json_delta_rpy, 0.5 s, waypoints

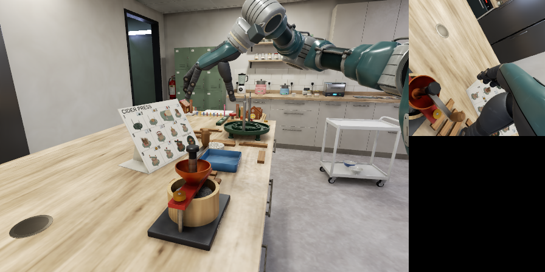R 494 -150 354, 14 -27 -95, 97 24 7, 96, tips 15 -12 123, 21 106 124, 4 106 125, -13 107 122, -28 104 102. Base. Camera 311 424 415, 32 -91 -27, -94 -33 -1

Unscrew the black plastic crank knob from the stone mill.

{"arm": {"position": {"x": -7.6, "y": -2.6, "z": -4.0}, "rotation": {"roll": 10.3, "pitch": 5.3, "yaw": -18.9}, "thumb": {"thumb_x": -0.1, "thumb_y": 0.1, "thumb_z": 0.0}, "ring": {"ring_x": 0.0, "ring_y": -0.1, "ring_z": 0.0}}, "base": {"forward": 0.1, "left": 0.1, "turn_left": 0.0}}
